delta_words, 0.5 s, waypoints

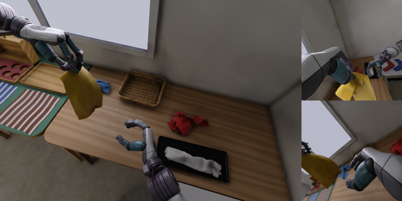R -67 577 248, -85 30 42, 44 0 90, 45, tips 21 25 153, 30 90 155, 6 91 155. L -245 374 390, 44 86 -28, -90 42 -12, 0, tips 20 -44 154, 30 -62 155, 6 -64 154. Base. Camera 777, 6 81 58, 100 -7 0

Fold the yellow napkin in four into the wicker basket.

R right 0 tipaway 0 open 1t500500500i500500500 L left 1 tipaway 0t503482494i499510496m501504499 B501500500
